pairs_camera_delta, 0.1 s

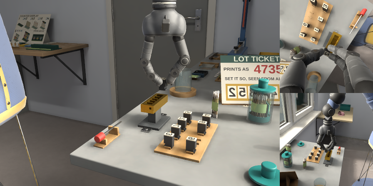R 65 -43 715, 2 95 30, -100 -1 9, 11, tips 0 -18 176, 15 13 177, -15 18 179. Camera 311, -2 -95 -31

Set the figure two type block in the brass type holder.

position x=-4 y=+1 z=+12 rotation rx=+0.2 ry=-4.6 rz=-1.9 grip=-11 thumb thumb_x=+0 thumb_y=+3 thumb_z=-1 index index_x=+0 index_y=+0 index_z=+0 middle middle_x=+0 middle_y=-6 middle_z=-2
